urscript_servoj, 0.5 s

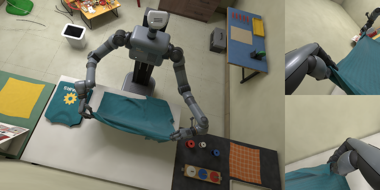R joints 19 44 -5 107 57 -51 63, 673 -246 218, 30 80 -53, 94 -35 0, 0, tips 14 41 123, 24 49 124, 6 52 125, -13 48 121. L joints 34 34 23 75 95 -85 -59, 661 328 221, 37 -60 -70, -36 61 -71, 0, tips 7 -47 121, 23 -44 123, 6 -58 128, -13 -47 121. Torso joints 621. Base. Camera 896 24 1324, -40 3 -92, -24 96 13
servoj([0.3315, 0.7707, -0.0806, 1.8659, 0.9916, -0.8918, 1.1072]) # right
rq_move(255) # right
set_thumb([0.014, 0.041, 0.123]) # right
set_index([0.024, 0.049, 0.124]) # right
set_middle([0.006, 0.052, 0.125]) # right
set_ring([-0.013, 0.048, 0.121]) # right
servoj([0.5866, 0.5911, 0.4100, 1.3172, 1.6636, -1.4823, -1.0381]) # left
rq_move(255) # left
set_thumb([0.007, -0.047, 0.121]) # left
set_index([0.023, -0.044, 0.123]) # left
set_middle([0.006, -0.058, 0.128]) # left
set_ring([-0.013, -0.047, 0.121]) # left
set_torso([0.621])
set_base([0.000, 0.000, 0.0000])

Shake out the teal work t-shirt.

servoj([0.3249, 0.7735, -0.0754, 1.8770, 0.9902, -0.8943, 1.1108]) # right
set_thumb([0.023, 0.081, 0.100]) # right
set_index([0.022, 0.024, 0.111]) # right
set_middle([0.006, 0.037, 0.118]) # right
set_ring([-0.012, 0.048, 0.121]) # right
servoj([0.5788, 0.5912, 0.4142, 1.3327, 1.6657, -1.4824, -1.0317]) # left
set_thumb([0.022, -0.081, 0.100]) # left
set_index([0.022, -0.024, 0.111]) # left
set_middle([0.006, -0.038, 0.117]) # left
set_ring([-0.012, -0.047, 0.121]) # left
set_base([0.068, 0.000, -0.0001])
